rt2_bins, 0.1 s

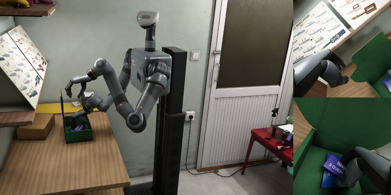R 476 -89 34, 1 0 -100, 89 -45 1, 46, tips 17 13 124, 26 75 125, 6 75 125, -15 75 121. L 501 66 313, 25 -6 -97, -96 14 -26, 28, tips 17 -24 124, 26 -69 125, 6 -69 125, -15 -69 121. Base. Camera 639 1490 807, -34 -88 -34, -94 35 4

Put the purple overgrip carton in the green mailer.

0 128 128 128 128 128 128 125 128 127 128 128 129 128 128 129 128 128 130 128 128 128 128 128 128 128 180 128 128 128 128 128 128 128 128 128 128 128 128 128 128 128
